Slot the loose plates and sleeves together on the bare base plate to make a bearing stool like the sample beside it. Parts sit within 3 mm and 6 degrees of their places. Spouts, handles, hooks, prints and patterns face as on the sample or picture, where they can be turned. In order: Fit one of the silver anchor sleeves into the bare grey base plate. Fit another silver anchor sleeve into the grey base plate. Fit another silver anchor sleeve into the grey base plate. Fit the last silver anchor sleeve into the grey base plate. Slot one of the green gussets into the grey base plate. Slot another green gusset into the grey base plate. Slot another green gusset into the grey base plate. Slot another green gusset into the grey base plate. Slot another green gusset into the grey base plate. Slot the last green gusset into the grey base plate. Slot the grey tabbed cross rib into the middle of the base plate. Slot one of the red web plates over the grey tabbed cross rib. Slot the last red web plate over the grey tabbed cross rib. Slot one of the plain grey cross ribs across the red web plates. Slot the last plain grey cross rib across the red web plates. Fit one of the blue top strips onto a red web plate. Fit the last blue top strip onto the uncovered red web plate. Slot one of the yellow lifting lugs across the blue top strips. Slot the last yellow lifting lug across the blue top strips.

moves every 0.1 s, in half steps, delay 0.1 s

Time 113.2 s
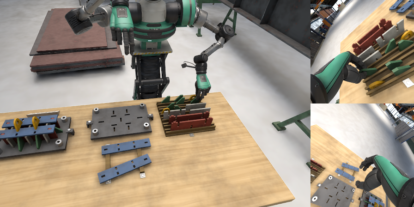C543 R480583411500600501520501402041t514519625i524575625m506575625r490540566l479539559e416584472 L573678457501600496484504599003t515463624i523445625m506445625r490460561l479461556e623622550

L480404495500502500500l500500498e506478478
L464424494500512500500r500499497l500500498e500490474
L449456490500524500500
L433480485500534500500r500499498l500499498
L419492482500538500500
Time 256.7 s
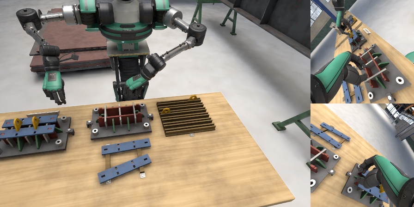C543 R400652411501600500519500402017t515531625i524563625m506563625r490541566l479539559e341595501 L481656426498600498599502516017t515469624i524437625m507437625r490459566l479461560e561601491

hold
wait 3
L500502500
hold
hold
hold
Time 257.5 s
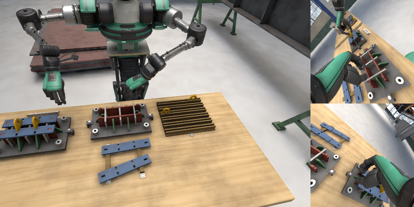C543 R400652411501600500519500402017t515531625i524563625m506563625r490541566l479539559e341595501 L481656426498600498599502516017t515469624i524437625m507437625r490459566l479461560e561601491

R515508493t500498500i500502500m500502500 L502502494502494500500t500503500i500497500m500497500
R531516482500498496500t500492500i500508500m500508500 L505506488502486502500t500509500i500491500m500491500
R554528470502498494500t500487500i500513500m500513500 L510514479504474504500t500514500i500486500m500486500
R569536459503498492500t500483500i500516500m500516500 L516518471504466504500t500517500i500483500m500484500
R581542454503498490500t500486500i500514500m500514500 L518520465504462504500t500513500i500487500m500488500
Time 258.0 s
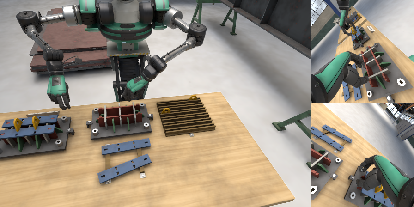C543 R407656407504600502520501402037t515521625i524573625m506573625r490541566l479539559e343597496 L482658423496600500596503528039t515480624i524426625m507425625r490459566l479461560e561601491

R586544452501500490500 L519520463504460506500t500508500
R586546452501500490500 L516522465504460506500
R588544450501498490500 L516522467504460506500e500496498
R588544450501498490500e566528438 L514520467504460506500
R588544450501498488500e570524443 L516520465504460506500
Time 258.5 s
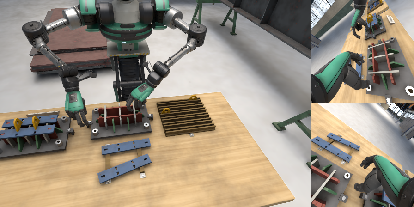C543 R429667395512599504521501402060t515510625i524584625m506584625r490541566l479539559e356603478 L486664414491600502580506559060t515491624i524416625m507416625r490459566l479461560e562602491

R586546452501500488500 L516520465504460506500
R586548452501500490500 L516522467504460504500
R586546452501500490500 L516520465504460504500
R586544450501498490500 L516520465504460506500
R573550457501498490500 L516520465504460506500
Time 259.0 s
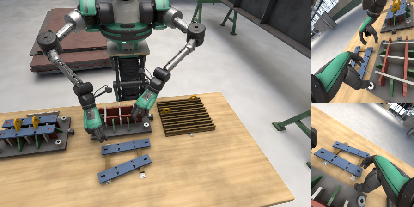C543 R451678383521598506522501402060t515509625i524585625m506584625r490541566l479539559e376611465 L490669405486599501555507584060t515491624i524416625m507416625r490459566l479461560e560601490

R558554466499500492500 L516520467506460506500
R533550480 L516520467506458504500
R515536489 L514522467504458504500e479500487
R502520496 L514520467504460506500e477502484
L514520469504460506500
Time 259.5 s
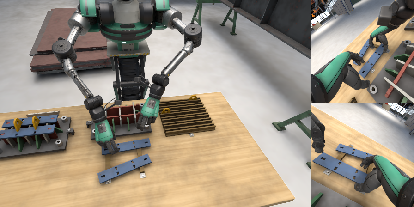C543 R462690376525597506523500403060t515509625i524585625m506584625r490541566l479539559e393619461 L494675396480598499518505598060t515491624i524416625m507416625r490459566l479461560e554602487

R498500500500500500500 L514518471504460504500
L512518477504458504500
L509516481506458506500
L509520485504462506500
L510538479502474504500
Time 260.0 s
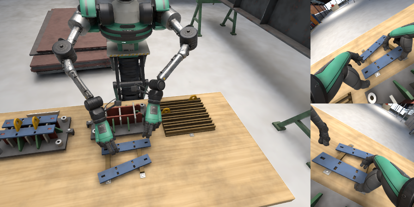C543 R462690376525597506523500403060t515509625i524585625m506584625r490541566l479539559e393619461 L497679390477597496486501599060t515491624i524416625m507416625r490459566l479461560e550605484

L512560473502486502500
L510562479
L505546490
L502524498e486508497
hold
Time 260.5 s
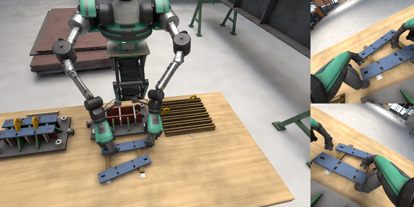C543 R462690376525597506523500403060t515509625i524585625m506584625r490541566l479539559e393619461 L499692386476597495477499597060t515491624i524416625m507416625r490459566l479461560e542613483

L500498500
hold
hold
hold
hold
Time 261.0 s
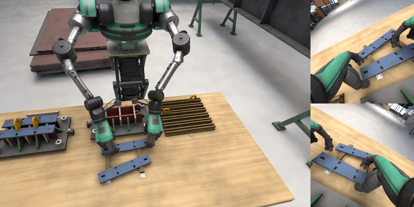C543 R462690376525596506523500403060t515509625i524585625m506584625r490541566l479539559e394619461 L499692386476597495477500597060t515491624i524416625m507416625r490459566l479461560e541612483

R500510498 L500510498
R498522496 L500522496
R498530498 L500530498
R498528500 L500524498
R500516500 L500516500
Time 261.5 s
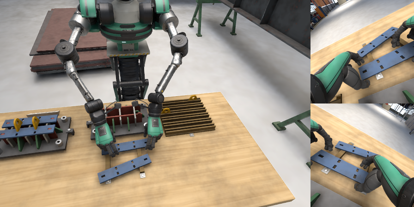C543 R462694376526596506523501403060t515509625i524585625m506584625r490541566l479539559e396621462 L499696385476597495477500597060t515491624i524416625m507416625r490459566l479461560e539615482

hold
hold
hold
R500502500t500505500i500495500m500495500 L500500500t500494500i500505500m500505500
hold
R500502500t500505500i500495500m500495500 Li500505500m500505500
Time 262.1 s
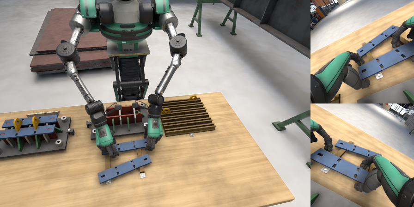C543 R462696376525596506523500403055t515512625i524582625m506582625r490541566l479539559e397622462 L499697385476597495477500597054t515488624i524418625m507419625r490459566l479461560e538616483

Rt500504500i500495500m500495500 L500500500t500496500i500505500m500505500
Rt500504500i500495500m500495500 Lt500496500i500505500m500505500
Rt500504500i500495500m500495500 Lt500496500i500505500m500505500
Rt500500499i499499500m500499500 Lt500498500i499501500m500501500
Rt500507499i499497500m500497499r500500499 Lt501490499i499504499m499503499r500500499l500500498
Rt501515497i499494499m500494498r500500497l501500497 Lt501483497i499507499m499506498r500500497
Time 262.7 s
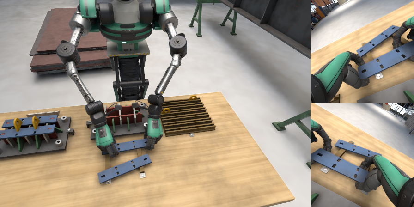C543 R462696376526596506523500403046t515515624i524576626m506576626r490541566l479539559e397622462 L499697385476597495478500597045t515484625i524424626m507424625r490459566l479461560e538616482

Rt501520496i499491498m500492497 Lt501481497i499509499m500508498l501500497
Rt501518497r500500497 Lt501481496i499510498m500510497r500500497
R500496500t501519497i499490499m499490498r500500497l501500498 L500498500r500500497l501499497
R500486500i499490499l500500498 L500488500i499510498
R500470500r500500497l500500498e486480495 L500472500t501481496m500510498r500500497l500500498
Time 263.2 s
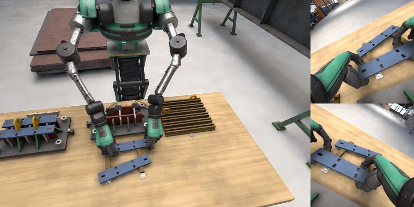C543 R462696376525596506523500403042t515518624i523575626m506575625r491540561l479539556e397622462 L499698385476597495477500597042t515482624i524425625m506425625r490459561l479460555e538616482

R500446500l500500498 L500446500l500500498
R500426502r499501497l500501498 L500426502r500499497l500500498
R498406504 L500406506e538446501
R497396512 L497400514r499499498l500499498e540442503
R489410537i500490498r500501498l500501499 L489414539e549446511
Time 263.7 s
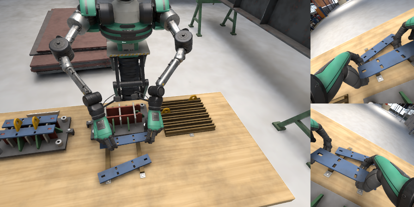C543 R462681376525597506522500403042t515517624i523575626m506575625r490541558l479540553e391615461 L499682385476597494477500597042t515482624i524425625m507425625r491459557l479460552e544609483

R479436569500502500500 L481440569e557458522
R473470594 L476470593500502500500r500499499l500499499
R471490606 L473492602500504500500
R470508612502502498500e423496545 L473508606
R470508608e431494545 L473510604502504500500e538500527
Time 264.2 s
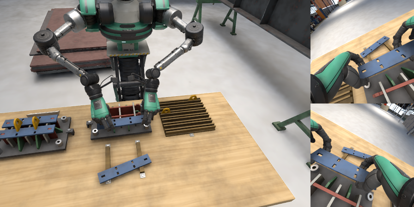C543 R455671398526597505521500402042t515517625i524575626m506575625r490542556l478541552e369609469 L493672407476597494479501598042t515482624i524425625m507425625r490458556l478458551e560600490

R470510608502502500500e437496548 L473510604e532500524
R471508606502502500500e443498548 L473510602502504500500e527502522
R473506594502502500500e453496543 L476508593e521506519
R479506579 L479506577e513508513
R484504555 L486504553e507506509
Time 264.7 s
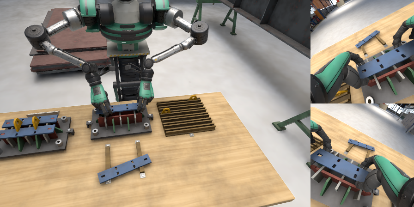C543 R449673421526596505519500402042t515517625i524574626m506575625r490542556l478541552e357608478 L487674429476597495480501598042t515482624i524425625m507425625r490458556l478458551e565600494

R489504537 L492504534502502500500e504502504
L497502516
R500498506
R500498500500500500500
hold
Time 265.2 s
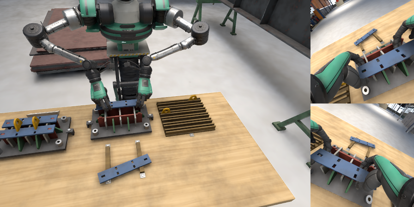C543 R447674427526596506519501402042t515517625i524574626m506575625r490542556l478541552e353608483 L485675435476597496481500598042t515482624i524425625m507425625r490458556l478458551e567601496

hold
R500496502
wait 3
R500500500 L500500502
R500504500 L500504502
R498510502 L500508500
R498510502 L500508500500500498500
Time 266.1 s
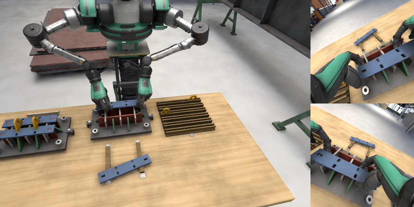C543 R447674427526596506519501402042t515517625i524574626m506575625r490542556l478541552e353608483 L485675435476597496481500598042t515482624i524425625m507425625r490458556l478458551e567602496

R498510502500502498500 L500510500
R500510500 L500510502
R500510500 L500510502
R500510500 L500508502
L500506500
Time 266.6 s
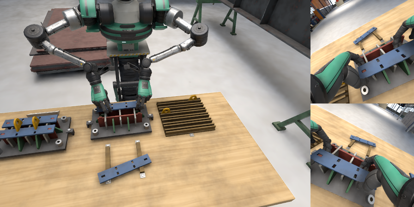C543 R447678427527596505518501402042t515517625i524574626m506575625r490542556l478541552e354609483 L485678435477597496481500598042t515482624i524425625m507425625r490458556l478458551e566603495

hold
R500498500 L500498502
R500498500
L500498500
hold
hold
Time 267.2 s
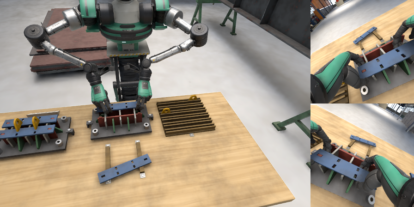C543 R447678427527596506518501402042t515517625i524574626m506575625r490542556l478541552e354609483 L485679435477597496481500598042t515482624i524425625m507425625r490458556l478458551e566604495

hold
Rt501512498i499494499m500494498r500501500 Lt500488498i500506499m499506498
Rt500502500i500499500m500499500r500501500 L500496500t500498500i500501500m500501500
Rt500499500i500501500m500501500r500499500 Lt500501500i500499500m500499500
Rt500499500i500502500m500502500r500499500 Lt500501500i500498500m500498500
R500498502t500499500i500502500m500502500 L500498502t500501500i500498500m500498500
Rt500498500i500503500m500503500 Lt500502500i500497500m500498500
Rt500496500i500504500m500504500 Lt500503500m500498500
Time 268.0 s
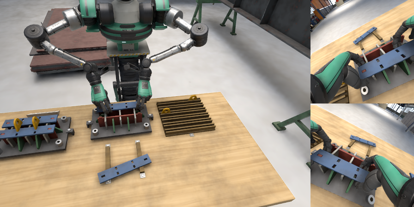C543 R447678427527596505518501402047t515514625i524577626m506577626r490541556l478541552e354609483 L485678435477597496481500598048t515485624i524422625m507422625r490458556l478458551e566603495

R500496500t500498500r500499502l500499502 L500498500t500502500m500498500r500501502l500501501
R500482500r500499504 L500484500m500498500r500501504l500501503
R500462500t500501500l501499505 L500464500l501502506
R500436500r500500506l500500504 L500434500r500501506l500500504
R500416500l500500502 L500416502l500500502e510456505
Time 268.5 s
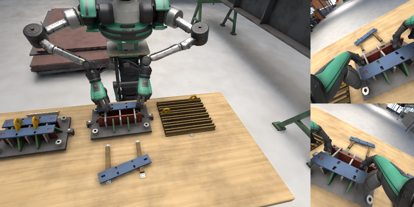C543 R447673427527596505518500402053t515512625i524580626m506581626r490540560l479540555e353608483 L485674435477597496481500598052t515487624i524420625m507420625r490459560l478460555e566602495

R500408502r500500504l500500502 L500408500r500501505l500500502e508452505
R500418502 L500420502i500499500r500500502e510458507
R500450500r500500502 L500450500r500500502
R500480500l500500501 L500480500l500500502
hold
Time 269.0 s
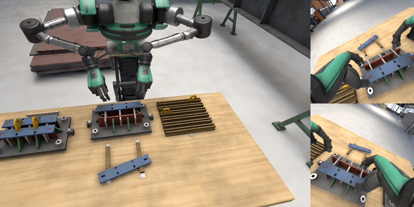C543 R447655427527596505518500402053t515513625i524580626m506581626r490540566l478540558e351602484 L485656435477597496481500598053t515487624i524420625m507420625r490460565l478460558e569593497

L500500500
Rl501499501 Ll501501501
hold
hold
R500502500
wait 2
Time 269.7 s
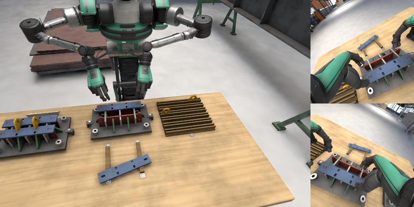C543 R447655427527596505518501402053t515513625i524580626m506581626r490540566l479539560e351602484 L485656435477597496481500598053t515487624i524420625m507420625r490460566l479461560e569592497

hold
hold
B504498500
B512496500
R500500498 B521493500
B528490500
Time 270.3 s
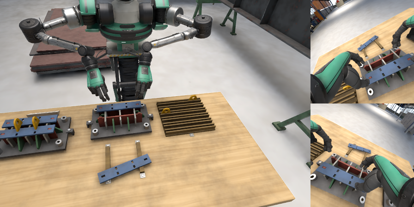C543 R447655426527596505518500402053t515513625i524580626m506581626r490540566l479539560e351602482 L485655433477597495481500598053t515487624i524420625m507420625r490460566l479461560e568592495

B534487500
B538486500
B540486500
B540486500
B538486500
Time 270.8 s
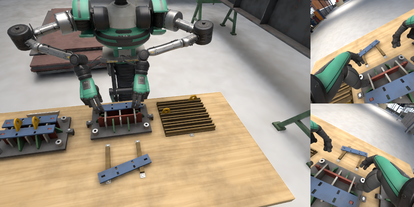C543 R443655403527596505518501402053t515513625i524580626m506581626r490540566l479539560e347602460 L481656411477597496481500598053t515487624i524420625m507420625r490460566l479461560e565592473

B534488500
B528490500
B520493500
B512496500
hold
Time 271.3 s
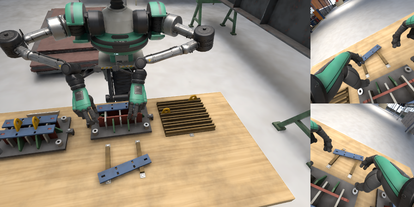C543 R441656390527596506518501402053t515513625i524580626m506581626r490540566l479539560e345602448 L479656397477597496481499598053t515487624i524420625m507420625r490460566l479461560e563592461

hold
hold
hold
hold
hold
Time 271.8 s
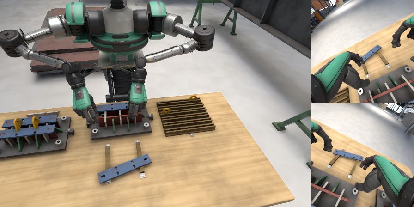C543 R441655390527596505518500402053t515513625i524580626m506581626r490540566l479539560e345602447 L480656398477597496481500598053t515487624i524420625m507420625r490460566l479461560e563592460

hold
hold
hold
R505508484500498502500t500496500i500504500m500504500 L507512486500496498500t500504500i500496500m500496500
R508520465500494504500 L516526467500494496500
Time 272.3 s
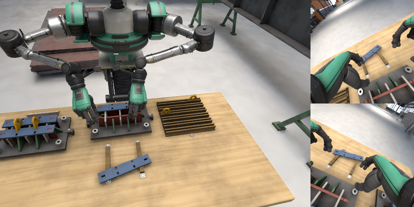C543 R441655390527596505518501402053t515513625i524581626m506581626r490540566l479539560e345602446 L480656398477597496481500598053t515487624i524420625m507419625r490460566l479461560e563592459

R514536439498490506500t500497500 L530546444502490494500
R520546419498488506500 L539558429502486494500
R524554407497488508500 L544568419503482492500e468524474
R527556404497486508500 L546568415503482490500e462526471
R525556403495486508500 L546568415503482490500e456526469
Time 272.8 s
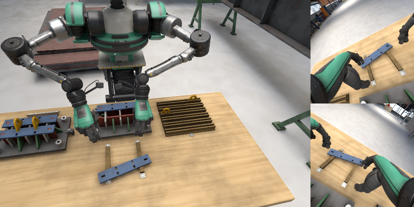C543 R447667370520598507528501404060t515509625i524584626m506585626r490540566l479539560e358607435 L489671379484599496469499595060t514491624i524416625m507416625r490460566l479461560e556598454

R525556403495486508500 L544570419503482490500e452532471
R525556403495486508500 L539572427501484492500e450536472
R525556405495486508500 L532570438500486494500e450538476
R520560417495488508500 L521562461
R517560433495490508500 L509544483498496498500
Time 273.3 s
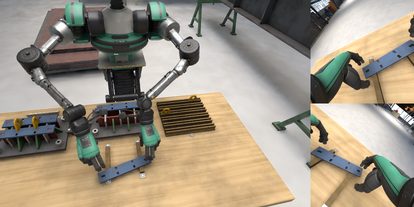C543 R452680348513599507539501408060t515509625i524584626m506585626r490540566l479539560e374612426 L498687363490599497458499591060t514491624i524416625m507416625r490460566l479461560e546605448

R511552459 L502524498
R505540480
R500522496
hold
R498500500498500500500
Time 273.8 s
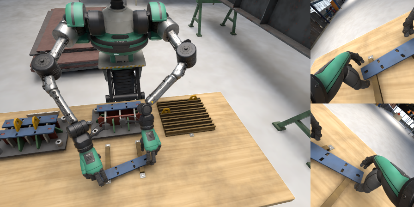C543 R454690341511599506542501409060t515509625i524584626m506585626r490540566l479539560e388618424 L499691363491599496457500590060t514491624i524416625m507416625r490460566l479461560e543609448

hold
hold
hold
R502512498 L502510496500500498500
R502524494 L504522494
R502532496 L502530496
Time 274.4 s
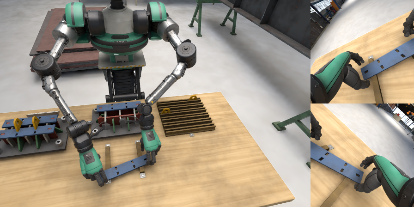C543 R454691340511599505542500409060t515509625i524584626m506585626r490540566l479539560e388618424 L499692362491600496457500590060t514491624i524416625m507416625r490460566l479461560e543609447

R500526498 L500528498
R500516500 L500518500
hold
hold
hold
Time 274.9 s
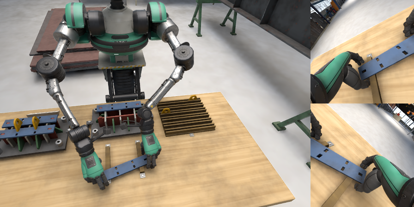C543 R454696340511599505542500409060t515509625i524584626m506585626r490540566l479539560e391621424 L499697362492600496457500590060t514491624i524416625m507416625r490460566l479461560e541612447

hold
hold
R498498498
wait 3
R502502500t500504500i500496500m500495500 L500500500t501494500i500505500m500505500
L500502500
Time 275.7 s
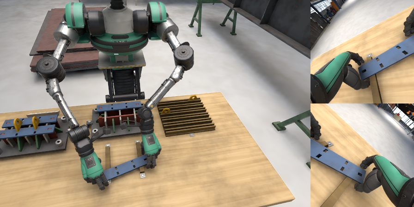C543 R454696339511599505542500409060t515509625i524584626m506584626r490540566l479539560e391621424 L499697362492600496457500590060t514491624i524416625m507416625r490460566l479461560e541612447

R500502502t500505500i500495500m500495500 Li500505500m500505500
Rt500504500i500495500m500495500 Lt500496500i500505500m500505500
Rt500504500i500495500m500495500 Lt500496500i500505500m500505500
Rt500504500i500494500m500494500 Lt500501500i500505500m500505500
Rt500499500i500494500m500494500 Li500505500m500505500
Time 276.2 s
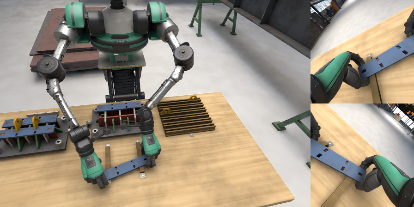C543 R454696340511599505542500409047t515515625i524577626m506577626r490540566l479539560e391621424 L499698362492600496457500590046t515485625i524424625m507424625r490460566l479461560e541613447

Rt500503499i499498499m500498499 Lt500493499i500502500m500503499r500500499l500500499
Rt501511498i499496499m500496498r500500498l500500498 Lt501484498i499504499m499504498r500500497l500500497
Rt501520497i499494499m500494498r500500497 Lt501478496i499506498m499506497l501500497
Rt501520497i499492499m500492498l501500497 Li499508499m499508498r500500497
R500496498t501520496i499490498m500490497r500500497 L500496500i499510499m500510498r500500497l501499497
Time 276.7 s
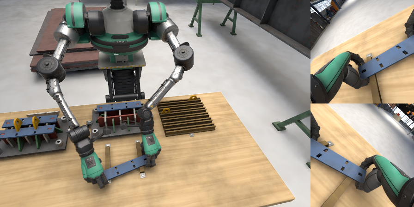C543 R454696340511599505542500409043t515516624i524575625m506574625r490540565l479539558e391621424 L499698362492600496457500590043t515483624i524425625m506425625r490460564l479461557e541613447

R500484498i499489498r500500497l501501497 L500484500
R500468500r500500497e486478495 L500468500i499510498r500500497l500500498
R500442500r500500497l500500498 L500442500r500500497l500500498
R500420502r500500497l500500498 L500418502e522454502
R500402502 L500402502e524446502
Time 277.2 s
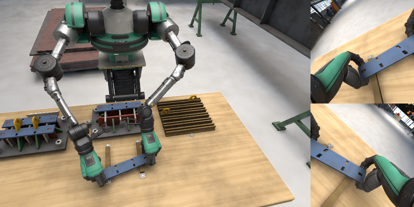C543 R454691339511599505542500409042t515517624i524574625m506574625r491540560l479540554e389618423 L499692361492600496457500590042t515483624i524426625m506425625r490460559l479460554e543610447

R500396502i499490498r499501498l500501498 L500396502r500499498l500499498e524446504
R500396502 L500398502e520452503
R500398500 L500400500e518454505
R500408500r500501498l500501499 L500410500r499499499l500499499e510458503
R500424502 L500424502
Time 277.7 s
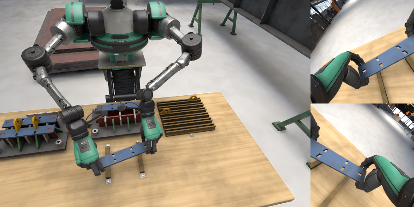C543 R454667340511599505542500409042t515517624i524574625m506574625r490541558l479540552e382607422 L499668361492600495457500590042t515483624i524426625m506425625r491459557l479459551e548597448

R500454502 L498452502
R500482502r500502499 Lr500498499
hold
hold
hold
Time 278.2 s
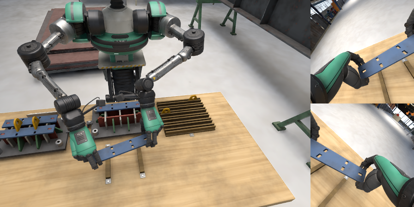C543 R454657340511599505542500409042t515517624i524574625m506574625r490543556l478541551e381603422 L499658362492600496457500590042t515483624i524426625m506425625r490457556l478458551e549593449

hold
hold
R500496504 L500496504
hold
hold
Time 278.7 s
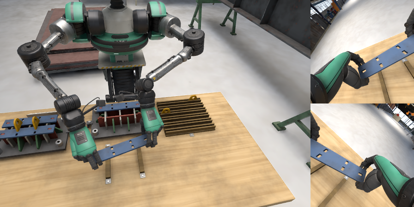C543 R454657340511599505542500409042t515517624i524574625m506574625r490543556l478541551e381603422 L499658362492600496457500590042t515483624i523426625m506425625r490457555l478458550e549593449

hold
B498499500
B490495500
R500496504 L500496502 B479490500
B467485500
B458481500
